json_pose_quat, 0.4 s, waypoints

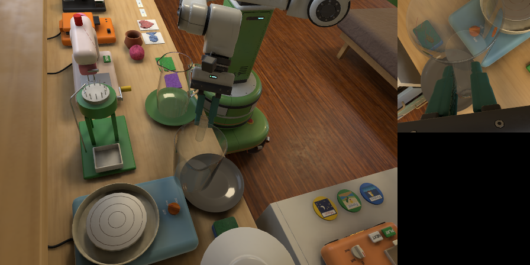R 578 -463 250, 55 -26 -79, -44 -90 0, 22. Camera 959 -679 733, -56 31 -77, 32 94 14
{"arm": {"position": [0.578, -0.463, 0.250], "rotation": [0.070, 0.922, -0.213, 0.316], "gripper": 0.022}}

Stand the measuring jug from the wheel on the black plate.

{"arm": {"position": [0.564, -0.385, 0.212], "rotation": [0.073, 0.918, -0.226, 0.318], "gripper": 0.000}}
